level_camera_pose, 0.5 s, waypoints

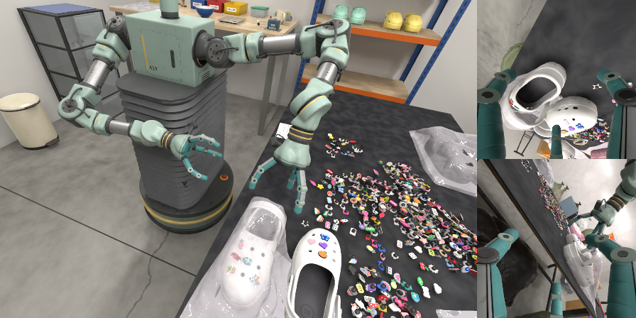R -49 513 608, 94 14 -32, -22 -50 -84, 121, tips 0 -74 147, 50 29 147, -63 37 147. L 148 469 429, -18 92 -35, 57 39 73, 138, tips 0 77 146, 66 -38 147, -67 -39 147. Camera 583, 5 64 77, 100 -7 0
R488628402594514468478450416121t500500500i500500500m500500500 L537617357482592465557539573138t500500500i500500500m500500500

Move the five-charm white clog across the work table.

Rt500499500 L532620359484591461535542584138
